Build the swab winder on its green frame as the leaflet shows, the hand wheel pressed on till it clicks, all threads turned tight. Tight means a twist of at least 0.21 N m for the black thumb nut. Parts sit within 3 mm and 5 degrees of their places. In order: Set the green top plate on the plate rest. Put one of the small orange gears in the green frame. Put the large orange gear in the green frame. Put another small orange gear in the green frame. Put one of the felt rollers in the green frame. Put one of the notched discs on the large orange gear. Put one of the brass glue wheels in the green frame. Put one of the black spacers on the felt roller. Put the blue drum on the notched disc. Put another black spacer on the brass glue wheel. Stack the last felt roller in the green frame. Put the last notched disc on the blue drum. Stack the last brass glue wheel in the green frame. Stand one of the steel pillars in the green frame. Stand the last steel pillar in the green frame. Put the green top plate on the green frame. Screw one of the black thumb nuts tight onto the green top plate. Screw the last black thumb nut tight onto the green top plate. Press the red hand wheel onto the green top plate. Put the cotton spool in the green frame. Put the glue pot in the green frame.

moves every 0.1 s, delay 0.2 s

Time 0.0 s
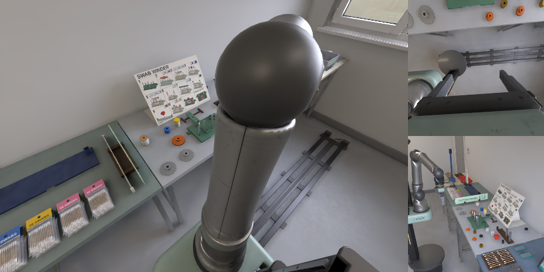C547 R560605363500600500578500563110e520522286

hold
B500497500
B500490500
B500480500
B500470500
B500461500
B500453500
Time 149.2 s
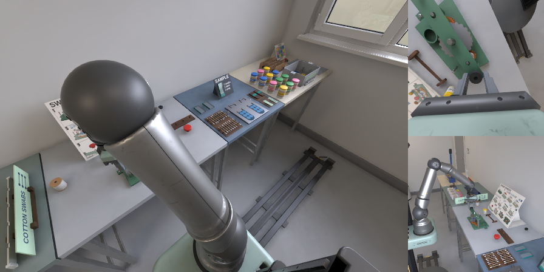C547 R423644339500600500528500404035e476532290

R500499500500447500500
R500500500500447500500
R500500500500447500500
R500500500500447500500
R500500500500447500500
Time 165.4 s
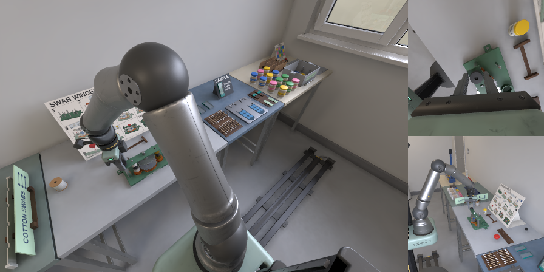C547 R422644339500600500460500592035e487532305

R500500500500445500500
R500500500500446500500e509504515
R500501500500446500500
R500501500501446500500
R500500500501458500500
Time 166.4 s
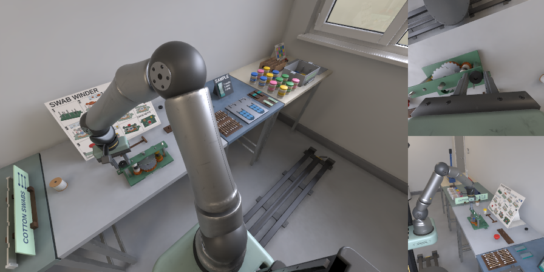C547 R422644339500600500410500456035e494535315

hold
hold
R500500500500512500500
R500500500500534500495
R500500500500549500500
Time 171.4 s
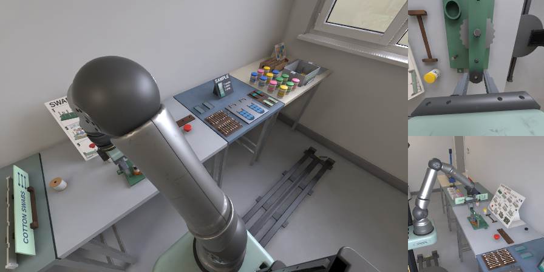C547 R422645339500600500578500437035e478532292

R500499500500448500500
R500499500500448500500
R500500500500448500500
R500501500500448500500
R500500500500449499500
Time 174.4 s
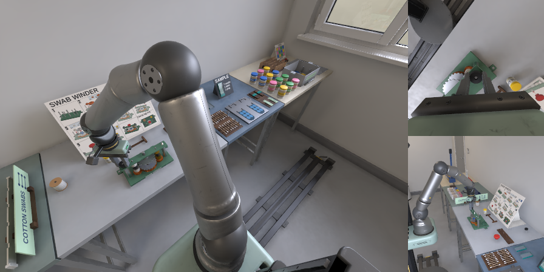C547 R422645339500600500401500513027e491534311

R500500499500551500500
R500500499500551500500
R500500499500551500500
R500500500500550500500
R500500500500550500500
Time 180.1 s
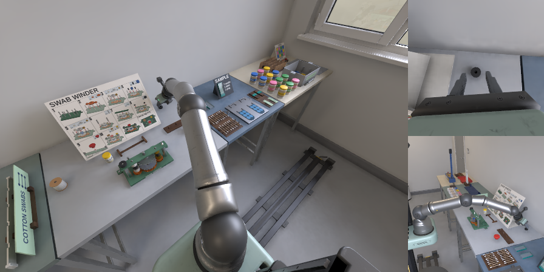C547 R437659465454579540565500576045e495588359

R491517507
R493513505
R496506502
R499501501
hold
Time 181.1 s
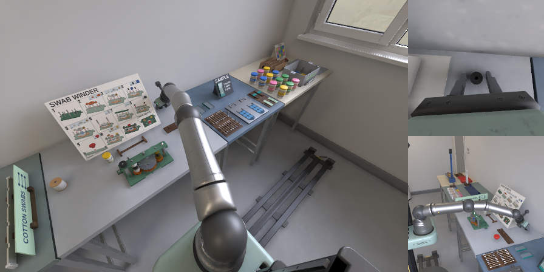C547 R432668468453579540565500576045e491601362

hold
R500501500500500500493
R500501500500500500504
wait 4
R502492498
R506482494
R512474486
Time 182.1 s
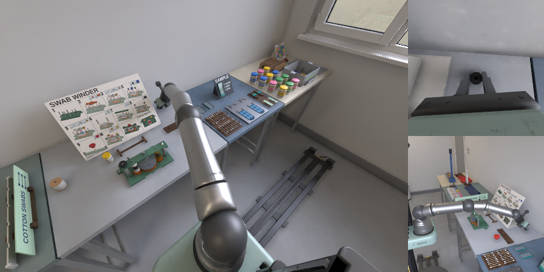C547 R432668468453579540565500576027e491601362

R518474476
R522482466
R524492458
R522499454
R519500452
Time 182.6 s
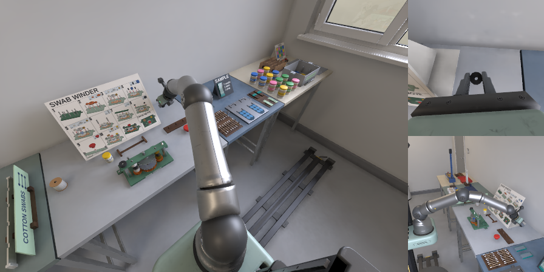C547 R441656455453578541566500575027e500577356

R514501450499500499500
R511501449
R508501449
R509502450
R512505453
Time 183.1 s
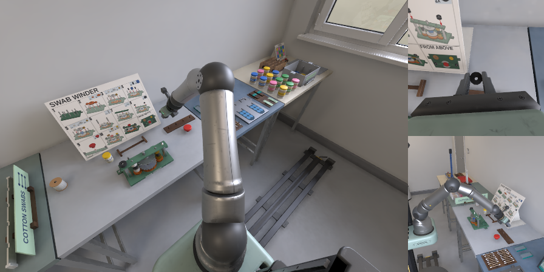C547 R450656429454579541566499575027e513556344

R516508458
R520512464
R523514470
R523516476
R522515481
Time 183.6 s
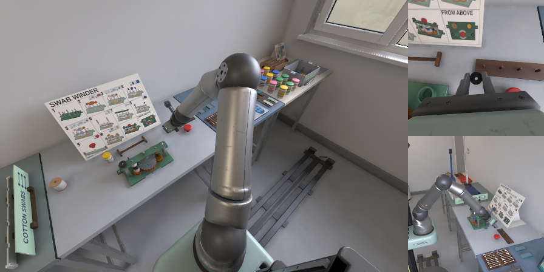C547 R458660405454579541566500575027e525547336

R515510487
R508505493
R503502498
hold
R500501500
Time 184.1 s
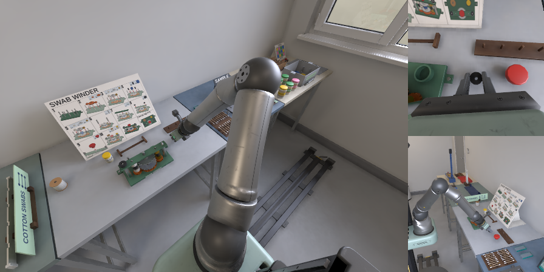C547 R466665398454579540566500575027e537549336

hold
hold
R500502500
R500505500
R500506500
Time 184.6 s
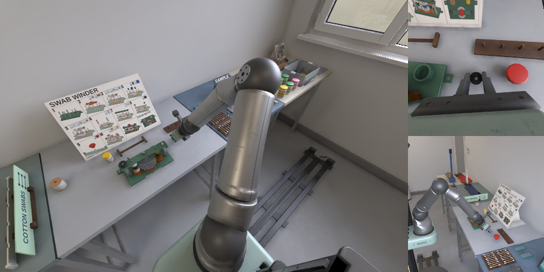C547 R466666398454579540566500575027e537550336

R500504500
R500502500
hold
hold
R500501500500500500520
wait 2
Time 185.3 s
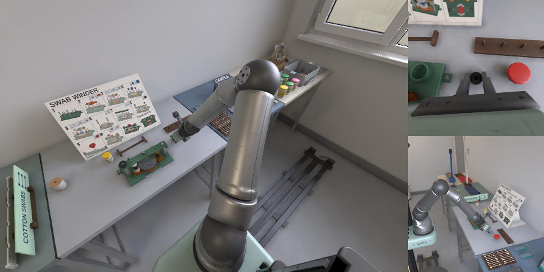C547 R466667398454579540566500575027e538551337

hold
hold
hold
R500499500498496498500
R501496499495489494500
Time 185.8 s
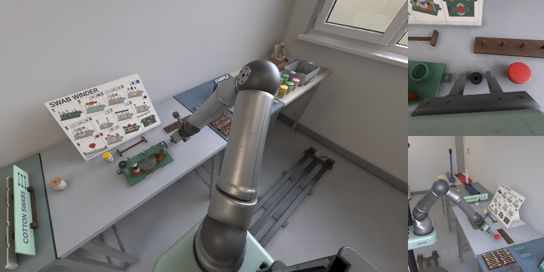C547 R466668398453579540566500575047e538551337

R501494499494483490500
R501492499493478487500
R501491498492475484500
R502490498493474482500
R502490498495474481500
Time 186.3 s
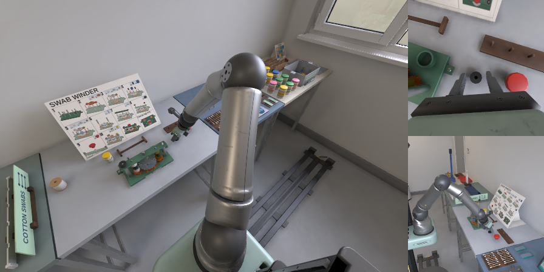C547 R467665397459589519541500591047e528547335

R502492498497475481500
R501495499499477483500
R501498500500479485500
R501500500501482487500
R500500500501487490500
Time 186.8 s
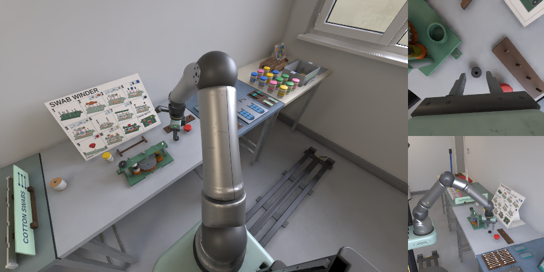C547 R468661396487599500495500600047e512546335

R499500500501492494500
hold
hold
R500500500500500500500
hold
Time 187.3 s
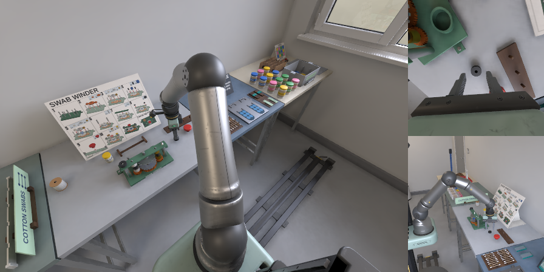C547 R468661396500600500478500598047e505547335

hold
R500507500500500500497
R500513500
R500517500
R499517500
R499512500
R500506500
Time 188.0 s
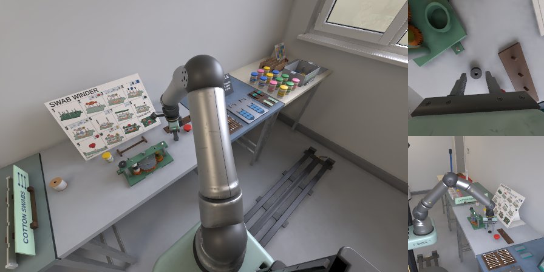C547 R468665397500600500478500597044e505549337

hold
hold
R500500500500500500478
hold
hold
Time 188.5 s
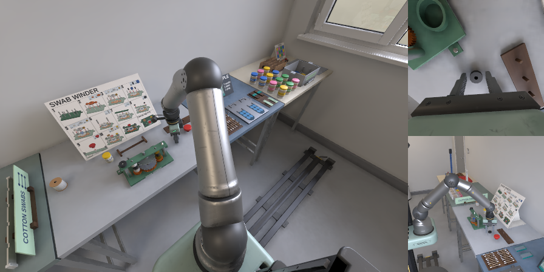C547 R468669396500600500478500597044e504551339

hold
hold
R500500500500500500492
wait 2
R499492498500498500500
R498483494500494500500
R496473487500488500500
R493466481500483500500
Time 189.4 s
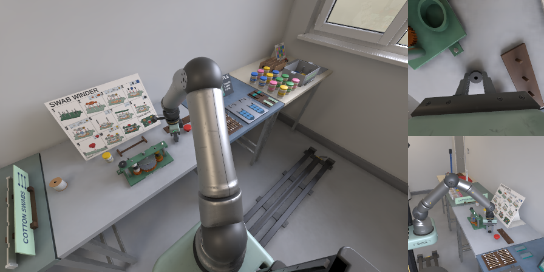C547 R467668396500600500477500597028e504550338

R492462476500479500500
R491463473500476500500
R491465472500475500500
R491469472499475500500
R491476472499475500500
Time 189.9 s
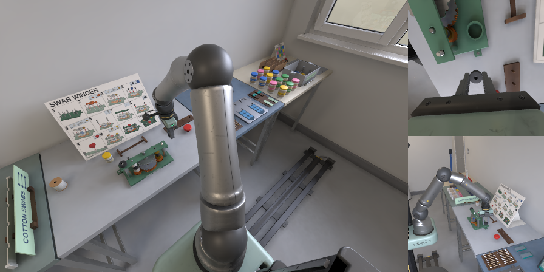C547 R464650385500600501446499584028e508539326

R490485472500475500500
R491493476500478500500
R493499481500483500500
R496503488499489500500
R498504494500495500500
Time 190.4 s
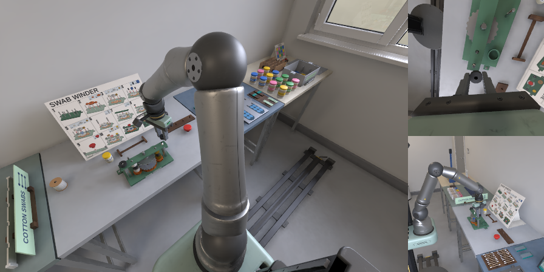C547 R459638371500600501414499551028e510531314

hold
R500501500500500500500
hold
hold
R500503500
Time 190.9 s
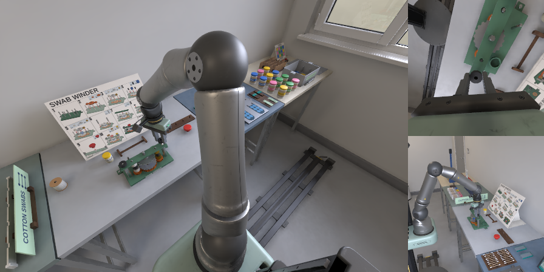C547 R457640367500600500409500541028e510531313

R500507500
R500508500
R500507500
R500505500
hold
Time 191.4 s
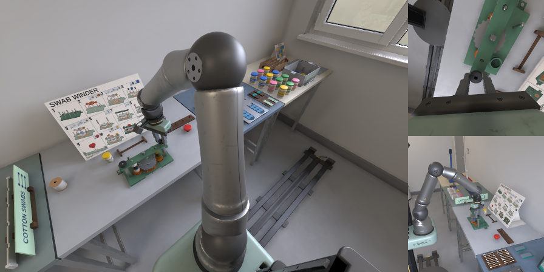C547 R458642367500600500409500541028e510532314

R500501500500499500504
hold
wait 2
R500501500500521500500
R500501500500543500500
R500501500500552500500
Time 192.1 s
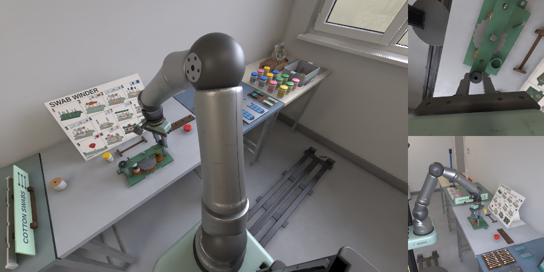C547 R457643367500600500411500545027e510532315

R500501500500552500500
R500501499500552500500
R500501499500553500500
R500501499500553500500
R501501499500552501500
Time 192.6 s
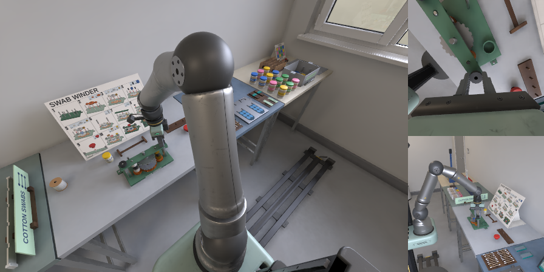C547 R457643367500600500487500599027e505531311

R501501499500552501500
R500501499500553500500
R500501499499553500500
R500501499499552500500
R500501499499552500500
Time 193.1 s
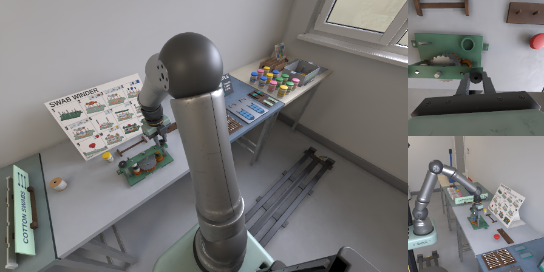C547 R457643368500600501576500565027e500530308

R500501499500553500500
R500501499500552500500
R500501499499552501500
R500501499500553501500
R500501499500552500500
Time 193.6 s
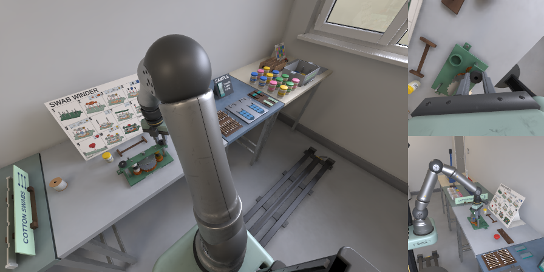C547 R457643368500600500596500472027e495530306

R500501499500552501500
R499501499500553501500
R499501499500553501500
R499501499500552501500
R499501499500552501500
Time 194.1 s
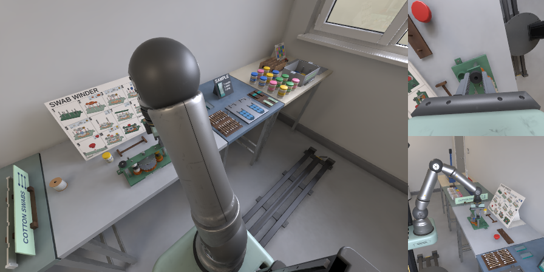C547 R457643367500600500529500404027e491530303

R499501499500549501500
R499501499500531500500
hold
hold
hold
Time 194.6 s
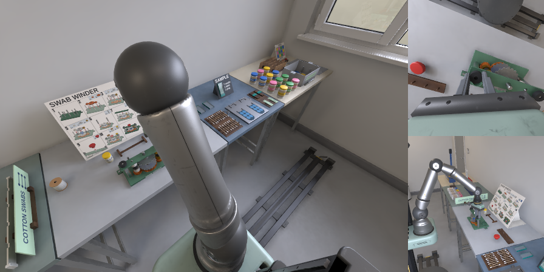C547 R457643367500600500454500411027e487531301

R499501499500500500510
R499501499500500500508
R500500500500499500500
hold
R500500500500488500500
R500500500500466500500
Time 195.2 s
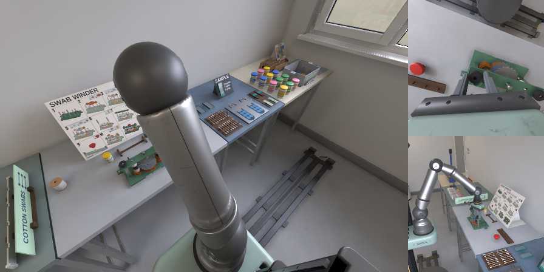C547 R457644367500600500454500411035e487531301

R500500500500451500500
R500500500500448500500
R500500500500447500500
R500500500500447500500
R500500500500447500500
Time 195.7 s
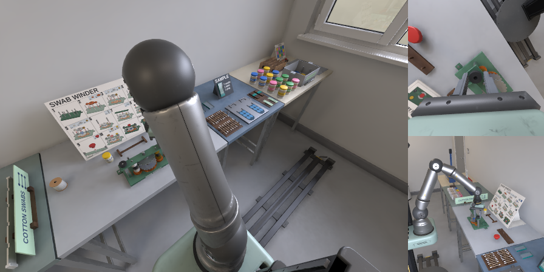C547 R457644367500600500516500401035e490530302

R500500500500447500500
R500500500500447500500e511500507
R500500500500447500500
R500500500500447500500
R500500500500447499500
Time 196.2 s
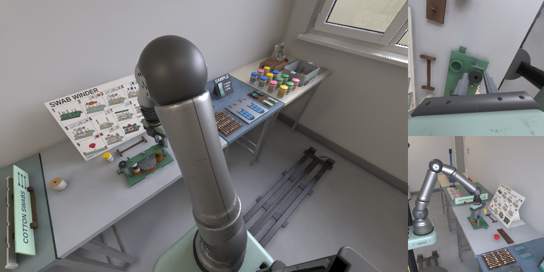C547 R457644367500600500592500461035e495530305

R500500500500447499500
R500500500500447500500
R500500500500447500500
R500500500500447500500
R500500500500447500500
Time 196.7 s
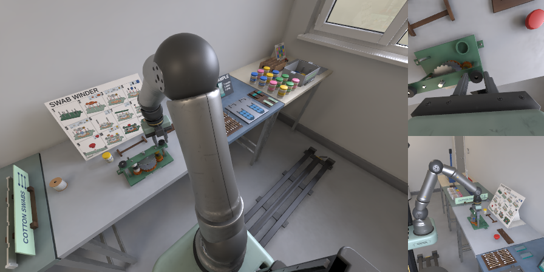C547 R457644367500600500582500557035e499530308

R500500500500447500500
R500500500500447500500
R500500500500447500500
R500500500500447500500
R500501500500447500500
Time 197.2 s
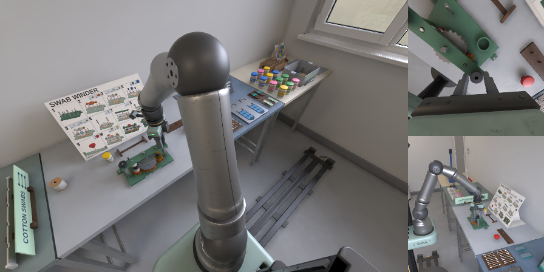C547 R457643367500600500496500600035e503531311

R500500500501447500500e512502509
R500500500501447500500
R501500500500447500500
R500501500500447499500
R500500500500459500500
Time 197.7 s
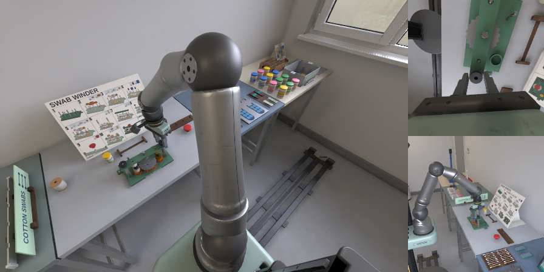C547 R457644367500600500414499550035e509532315

R500500500500481500500
R500500500500496500500
hold
R500500500500500500488
hold
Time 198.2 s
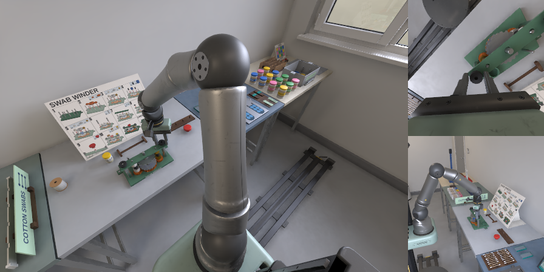C547 R457644367500600500400500495035e512533317

hold
hold
R500500500500512500493
R500500500500534500504
R500500500500549500500
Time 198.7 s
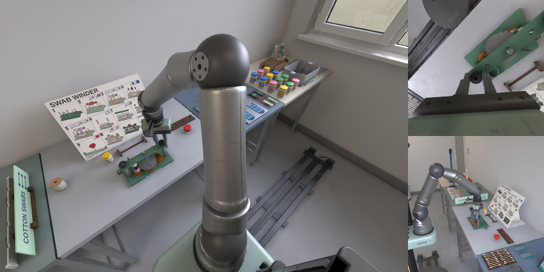C547 R457644367500600500400500497028e512533317

R500500500500553500500
R500500500500553500500
R500500500500553500500
R501500500500554500500
R501500500500554500500
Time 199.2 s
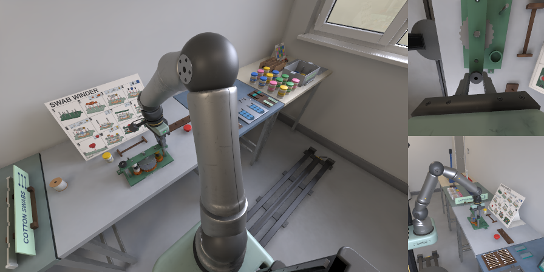C547 R457644367500600500437500578028e507532314

R501500500500554500500
R501500499500553500500
R501500499500553500500
R501500499500554500500
R501500499500554500500
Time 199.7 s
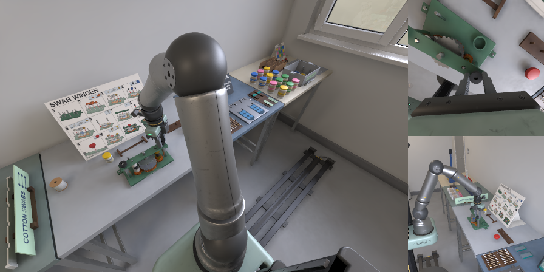C547 R457644367500600500533500594028e502531310

R501500499500553500500
R501500499500553500500
R500500498499554500500
R500500498499554500500
R500500498500553500500
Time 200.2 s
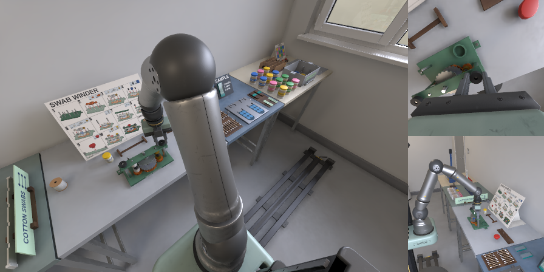C547 R457644368500600500598500522028e497530307

R500500498500553500500
R500500498500554501500
R500500498500554501500
R499500499499553501500
R499500499499553501500
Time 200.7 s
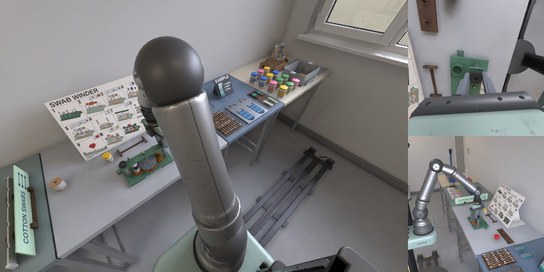C547 R458644368500600501570500428028e493530304

R499500499500554500500e495501496
R499500499500554500500
R499500499500553500500
R499500499500553500500
R499500499500553501500
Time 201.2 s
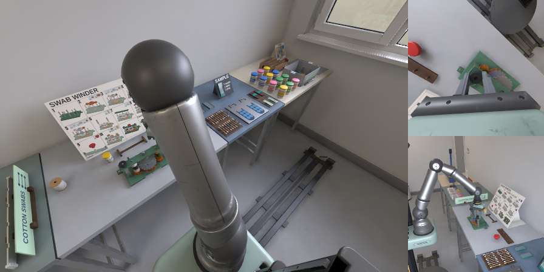C547 R458644367500600500476500403028e489531302

R499500500500541500500
R499500500500520500500
hold
hold
R499500500500500500510
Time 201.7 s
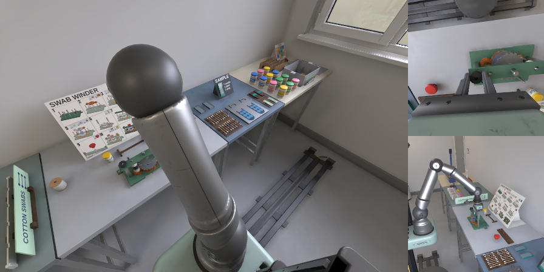C547 R458644367500600500420500440028e485531300

R499500500500500500507
hold
hold
R501500500500496501500
R500500500500477500500
